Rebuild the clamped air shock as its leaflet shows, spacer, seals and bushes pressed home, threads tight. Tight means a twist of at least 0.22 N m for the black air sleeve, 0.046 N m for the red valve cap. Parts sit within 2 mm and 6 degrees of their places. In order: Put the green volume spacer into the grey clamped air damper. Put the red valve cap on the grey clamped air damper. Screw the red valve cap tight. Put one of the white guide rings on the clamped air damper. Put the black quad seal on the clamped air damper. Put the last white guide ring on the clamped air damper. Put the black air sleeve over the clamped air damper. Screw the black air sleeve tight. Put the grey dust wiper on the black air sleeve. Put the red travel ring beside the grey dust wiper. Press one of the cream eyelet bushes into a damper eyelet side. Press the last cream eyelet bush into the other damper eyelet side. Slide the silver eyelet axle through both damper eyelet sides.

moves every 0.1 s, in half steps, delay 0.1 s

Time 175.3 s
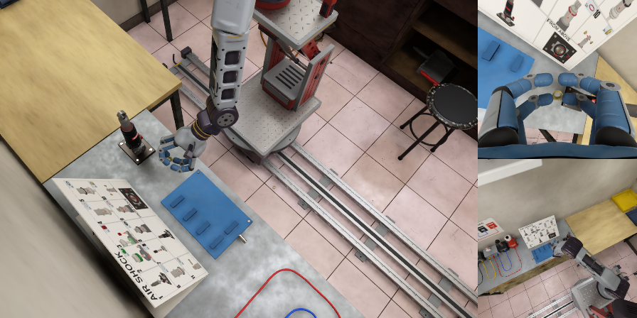C565 R457739363432568472427443538006t518487629i518509628m482515631r482485631e507606408

R473480524481540530500
R471480524479540531500
R471482522479540531500
R471480522478540533500
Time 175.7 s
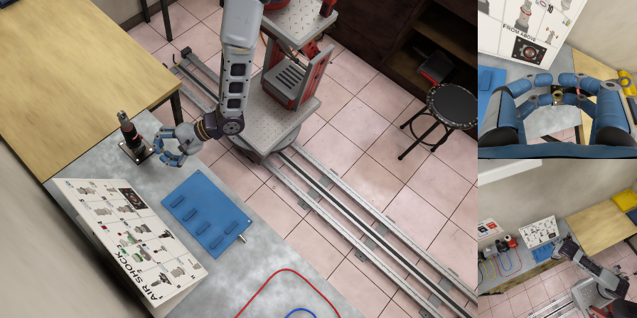C565 R451735368416551483450439561006t518487629i518509628m482515631r482485631e509611405

R471480524478540535500
R471480524475542536500
R469482523475542536500
R469482523473544535500
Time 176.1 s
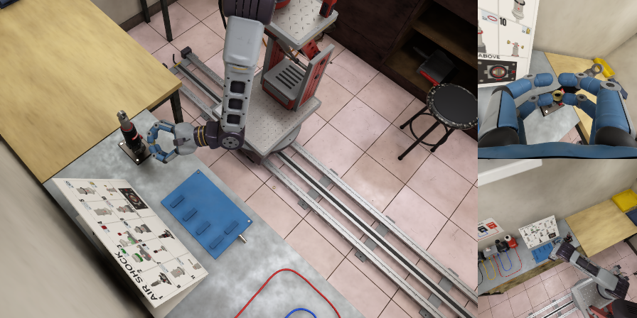C565 R445730374404529503486443581006t518487629i518509628m482515631r482485631e510622401

R469480523473546537500
R467478523470548538500
R465480522468548538500
R465480522468550538500
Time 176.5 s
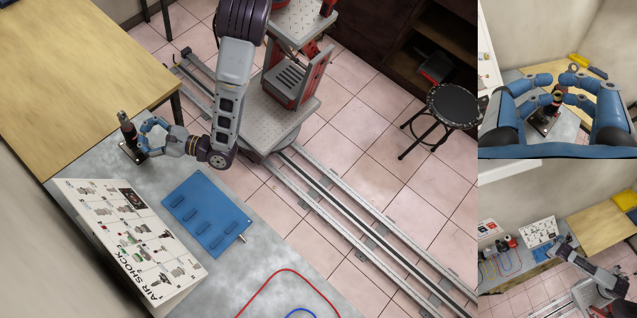C565 R438725379405507531527462589006t518487629i518509628m482515631r482485631e507635399

R466478524469550536500
R467478523473544531500
R469478523479536525500
R473482518487522514500
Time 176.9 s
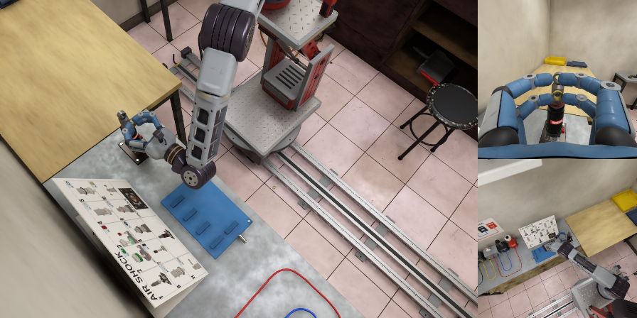C565 R431719385424496564565495576006t518487629i518509628m482515631r482485631e497649402

R480486514496510505500
R489492507
hold
R500500500
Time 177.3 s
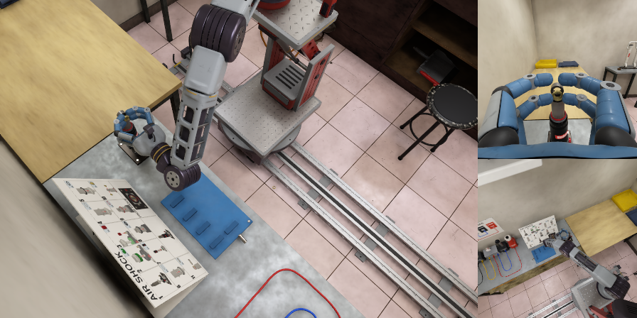C565 R428717388429495570570500571006t518487629i518509628m482515631r482485631e494649403

hold
hold
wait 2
R499500502501500503500
R497500503504502506500
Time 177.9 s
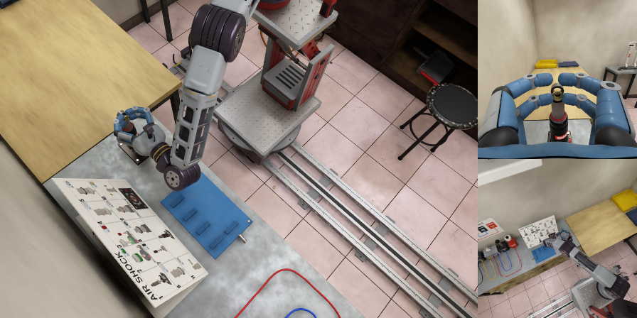C565 R428717388429495570570500571006t518487629i518509628m482515631r482485631e494649403

R494502504506502506500
R495502502
R497500503
R497500503
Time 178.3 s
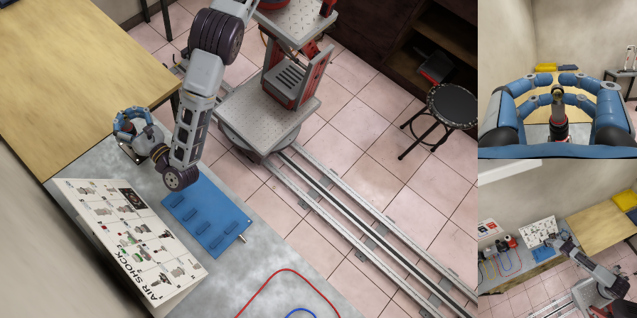C565 R427717389430490570571500571006t518487629i518509628m482515631r482485631e493652403

R497502503
R497502503
R497500503
R497500503
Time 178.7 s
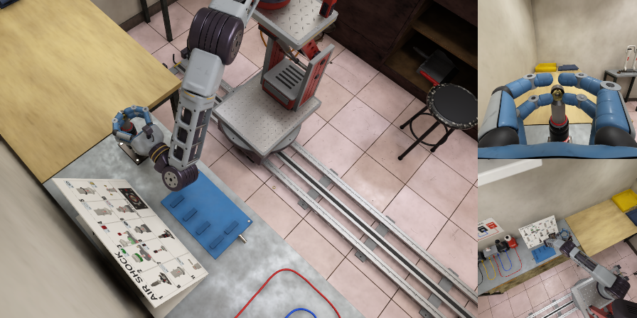C565 R426717389430490570571500571006t518487629i518509628m482515631r482485631e493652403

R497500503
R497500503
R497500503
R497500503
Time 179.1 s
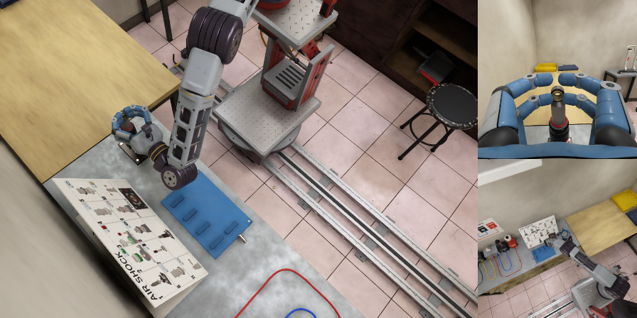C565 R426717390430491570571500571006t518487629i518509628m482515631r482485631e492651403

hold
R500500500m500493497
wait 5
Rr500506497
Rt500499500i500501500m500495497r500505497
Rt500497501i500505502m500499499r500501499
R499500502t500495502i500508503m500502500r500497500
Ri500508503m500503500
